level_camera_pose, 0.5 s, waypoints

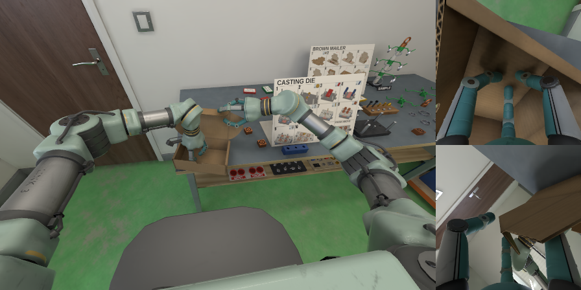R 27 382 518, -89 37 28, -20 23 -95, 49, tips 0 -35 146, 20 17 145, -33 13 147. L -102 544 433, -2 100 5, -77 -5 64, 25, tips 0 22 147, 16 -11 146, -18 -10 146. Base. Head -8 48. Camera 562, 0 74 67, 100 0 0
R507595379411537528480523405049t500500500i500500500m500500500 L475636358498600505423495564025t500500500i500500500m500500500 B500500500 E500500

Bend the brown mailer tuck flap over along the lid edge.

R510595377413538531481532407060i522494503m507511500 L473640358496600505423494564050i527501506m490491504
